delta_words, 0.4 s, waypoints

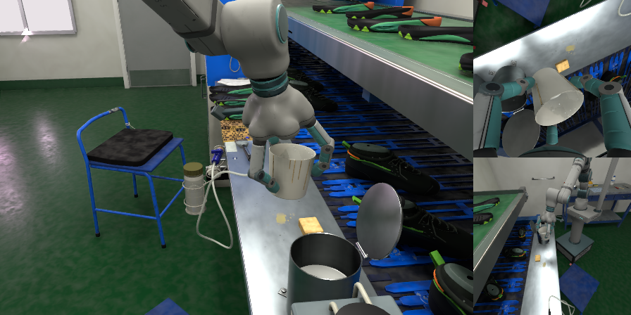R 97 335 639, 24 94 23, 67 -33 66, 78, tips 0 -48 178, 43 24 178, -42 24 178. Camera 559, 0 44 90, 100 1 0

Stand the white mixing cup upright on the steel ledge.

R right 6 down 29 away 141 tipaway 4 ccw 10 tipright 3 close 15t500516496i480489494m519490494
